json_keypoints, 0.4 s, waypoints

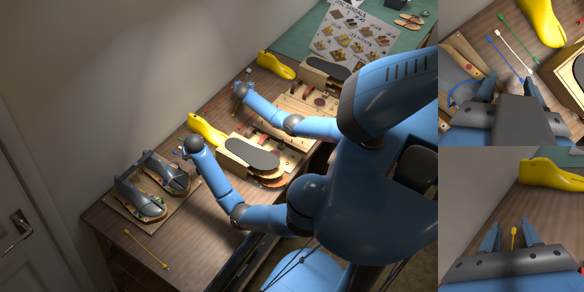R 780 -526 868, 44 -75 -48, -86 -51 0, 45. L 648 40 925, 32 -36 -88, -75 -66 0, 60. Base. Camera -118 911 2285, 39 -54 -75, -80 -60 0
{"right": {"points": [726.8, -435.8, 925.8, 808.1, -510.0, 868.0, 752.3, -542.8, 867.8]}, "left": {"points": [610.1, 82.2, 1030.4, 618.2, 13.0, 924.8, 678.1, 66.1, 924.9]}, "base": [0.0, 0.0, 0.000]}

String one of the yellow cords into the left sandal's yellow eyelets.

{"right": {"points": [728.2, -441.6, 896.3, 801.0, -520.8, 838.4, 762.1, -543.6, 838.3]}, "left": {"points": [610.0, 82.2, 1030.3, 618.1, 13.0, 924.7, 678.0, 66.1, 924.9]}}
